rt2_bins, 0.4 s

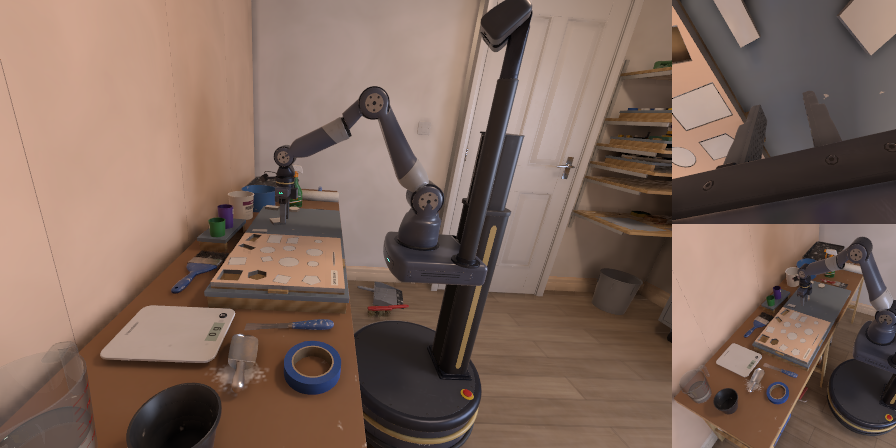R 556 -23 112, 0 0 -100, -7 -100 0, 39. Base. Camera 414 1051 484, -4 -94 -34, -100 2 7

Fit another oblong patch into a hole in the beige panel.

0 152 55 129 128 127 123 164 128 128 128
